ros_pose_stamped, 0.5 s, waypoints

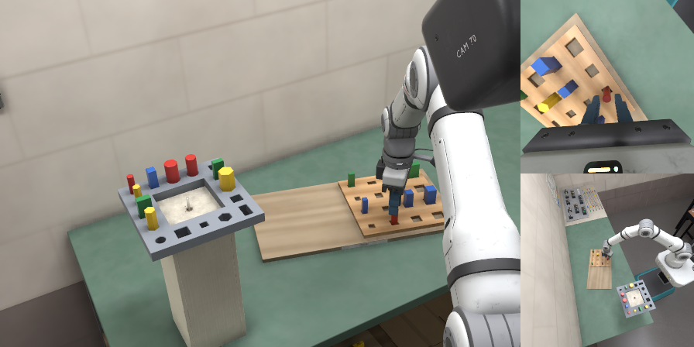R 590 -338 853, 0 0 -100, -60 80 0, 27. Camera -229 483 1738, 72 -41 -56, -54 -84 -7
pose: {position: {x: 0.5904, y: -0.3381, z: 0.8527}, orientation: {x: -0.318, y: 0.948, z: -0.001, w: 0.001}}
gripper: {position: 0.0271}

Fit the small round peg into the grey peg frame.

pose: {position: {x: 0.5906, y: -0.3391, z: 0.8360}, orientation: {x: -0.318, y: 0.948, z: -0.001, w: 0.002}}
